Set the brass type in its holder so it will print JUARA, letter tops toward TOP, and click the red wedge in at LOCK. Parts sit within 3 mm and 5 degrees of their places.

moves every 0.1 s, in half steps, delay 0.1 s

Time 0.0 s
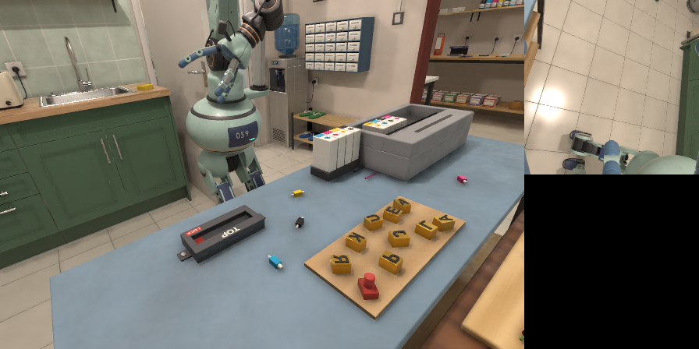C526 R462522437431565468452493588142t500418647i571541647m429541647e478420511

hold
B502498500
B507494500
B514487500
B521481500
B527475500
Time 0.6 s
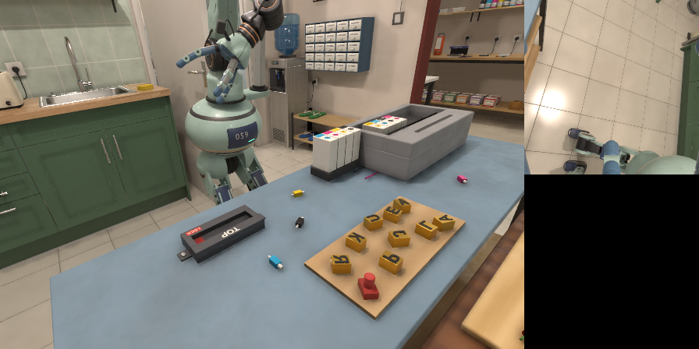C526 R462522428431565468452493588142t500418647i571541647m429541647e477420504

B532471500
B535468499
B537466499
B537465500
B537465500
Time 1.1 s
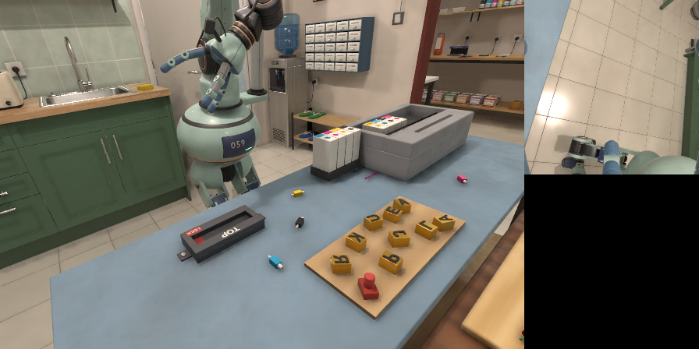C526 R459522404431565468452493588142t500418647i571541647m429541647e475420478

B535468500
B532471499
B527475499
B522480500
B515486500
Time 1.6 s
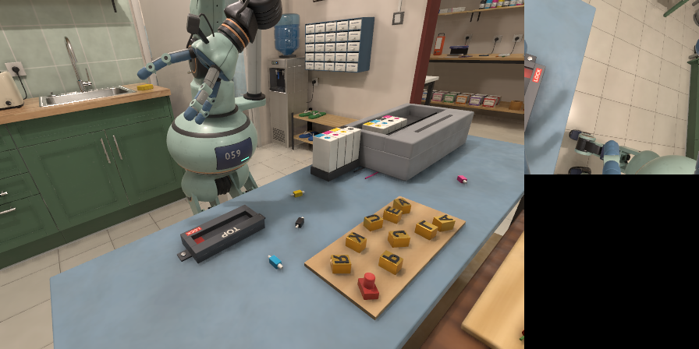C526 R457523381431565468453493588142t500418647i571541647m429541647e473420456

B508492500
hold
hold
hold
hold
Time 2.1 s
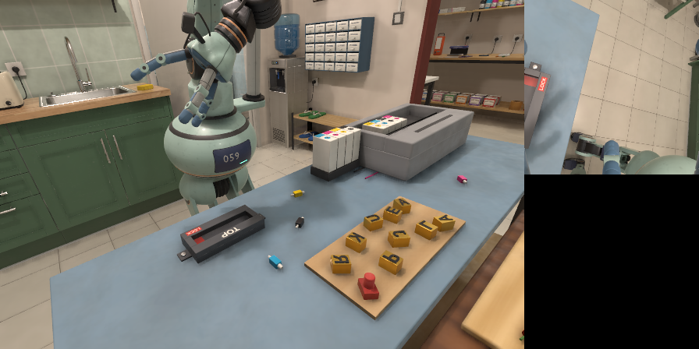C526 R457522379431565468453493588142t500418647i571541647m429541647e473420453

hold
Rt500499499i498499500m502499500
Rt500514504i485491505m515491505
Rt500526507i482490505m518490505
Rt500526506i482490504m518490504
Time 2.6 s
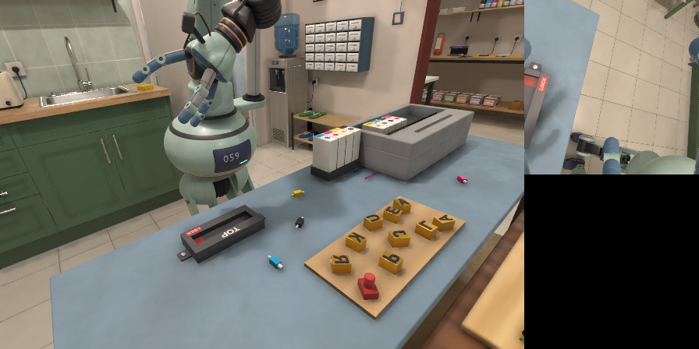C526 R457522379431565468453493588114t500436652i557533651m443533651e473420453

Rt500529503i482490503m518490503
Rt500533497i485491501m515491501
Rt500533494i488493500m512493500
Rt500532490i493496499m507496499
Rt500529485i494497498m506497498
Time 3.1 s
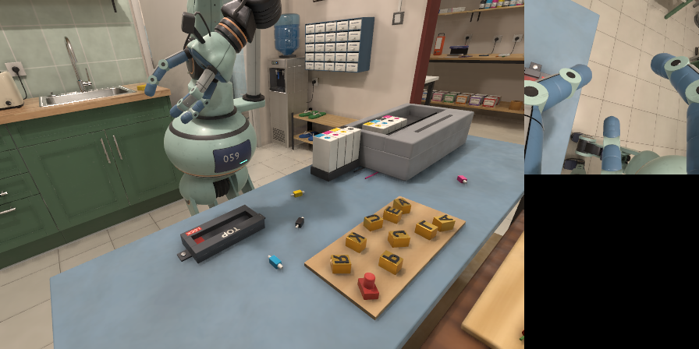C526 R457522379431565468453493588052t500486646i538522652m462522652e473420453

Rt500527483i495497498m505497498
Rt500524480i495497498m505497498
Rt500520481i495497497m505497497
R501500498t500516483i495497497m505497497
R509502493499500497500t500514479i496497497m504497497
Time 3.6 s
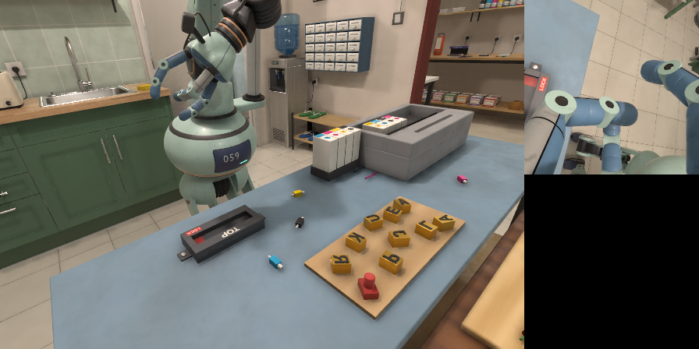C526 R457522379431565468453493588043t500519619i530518648m470518648e473420453

R520506486500502496500t500509487
R537512475498504493500t500504492
R554520463496506488500t500500496
R574526451496508483500
R591532444497508480500t500500496
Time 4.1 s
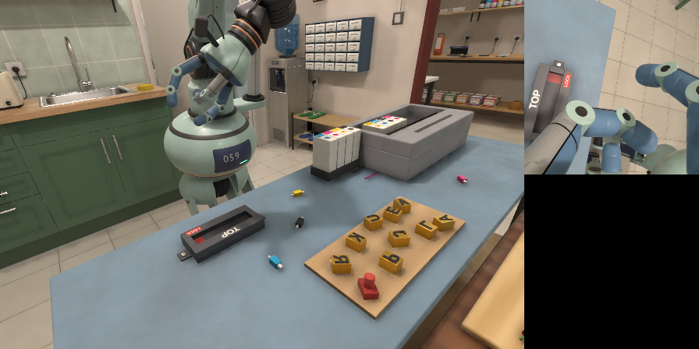C526 R469527371436570469457499590045t500527603i528516647m472516647e478424445

R603536442495508479500t500500495
R608540446496510477500t500500497
R610542451496510475500
R611544454496508475500
R611544460498506478500
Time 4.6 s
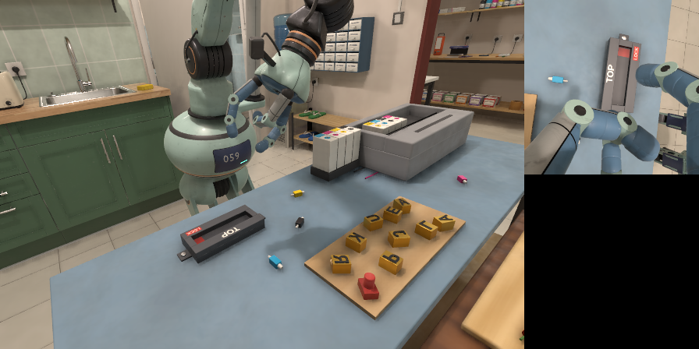C526 R499538357449581472466510593045t500527599i528516647m472516647e491436431

R611546465498508476500t500500501
R611546471498508476500
R612548475498506476500t500501502
R614548480501506475500t500501502
R614548485501508475500
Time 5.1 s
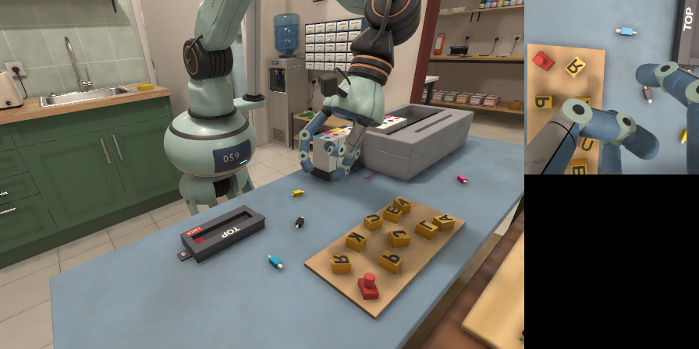C526 R530551349465590476476516596046t500528602i528516647m472516647e504451422

R615550489501508475500
R615550496501506475500
R614550502503506475500
R617550507503506475500
R614548510503504475500
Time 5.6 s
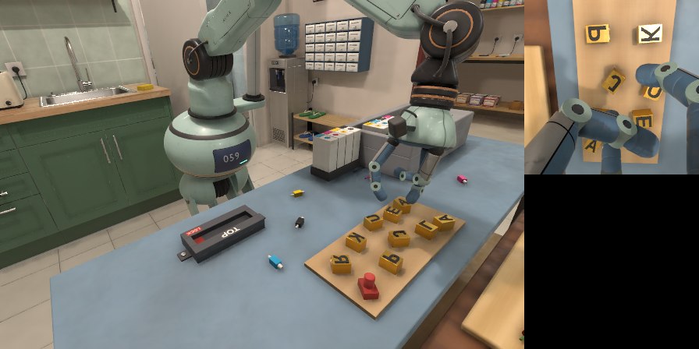C526 R565565349485597480487518597046t500529602i528516647m472516647e516469418

R608546514505504474500
R590538516506504479500
R573530516504504482500
R551520512503502486500
R529512509501502492500
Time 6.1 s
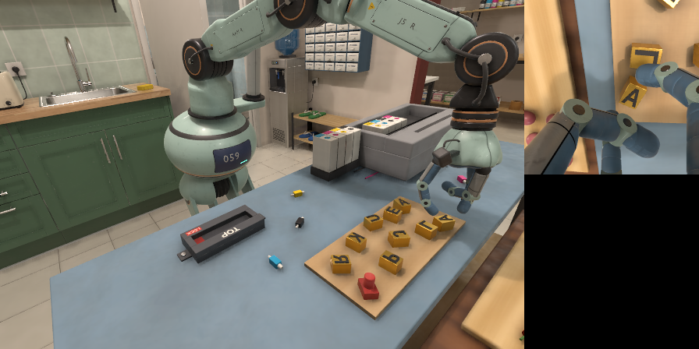C526 R585574353500599484493515599046t500529602i528516647m472516647e524484417

R513506505500500496500
hold
hold
hold
R497500503504500500500
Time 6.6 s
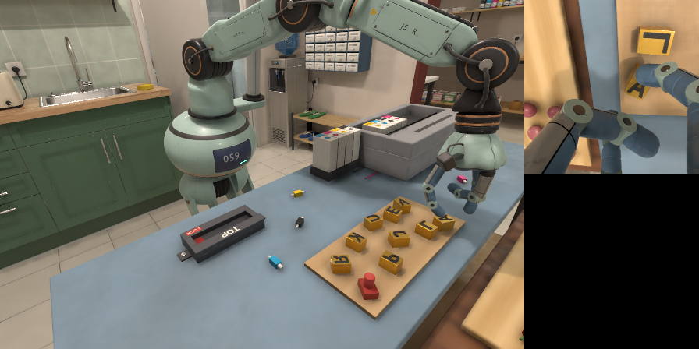C526 R586574354501599484493516598046t500529602i528516647m472516647e524484418

R495502509509500499500
R493506512511500500500
R493510514513500500500
R493514512510500502500
R495518509506500500500
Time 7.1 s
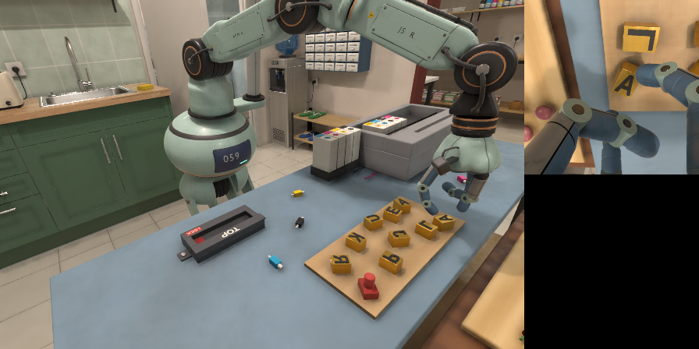C526 R585576357501600493493507600046t500528602i528516647m472516647e524486416

R497520503
R498520499
R500516500
R500512500
hold
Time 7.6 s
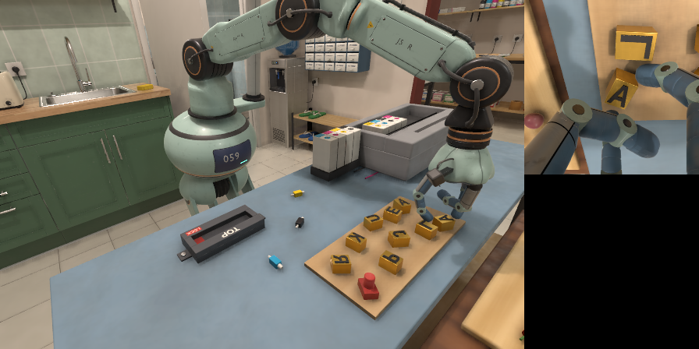C526 R584581358501600495493505600046t500529602i528516647m472516647e524488416

hold
R500500500
hold
Ri491495500m508496500
Ri490495500m510495500
hold
